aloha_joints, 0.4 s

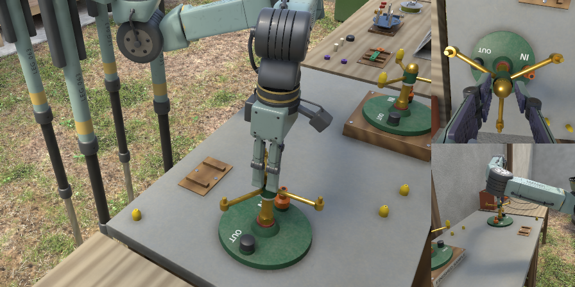R joints -34 105 79 98 -107 -98 99, 703 -150 151, 0 0 -100, -24 97 0, 35. Torso joints 617. Base. Camera 993 -635 612, -53 62 -58, 76 65 0
[-0.588, 1.835, 1.384, 1.710, -1.862, -1.714, 1.734, 0.29, 0.617, 0.000, 0.000, 0.000]

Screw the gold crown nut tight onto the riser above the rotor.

[-0.601, 1.918, 1.454, 1.709, -1.932, -1.634, 0.865, 0.29, 0.618, 0.000, 0.000, 0.000]
